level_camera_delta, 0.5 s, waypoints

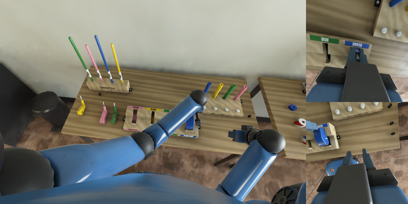R 386 684 237, 4 91 41, 99 0 -11, 34. L 216 768 403, 9 97 21, 99 -6 -12, 14. Base. Camera 872, 0 85 52, 100 0 0

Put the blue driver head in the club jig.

R500500500 L502501497510502503486 B500500500
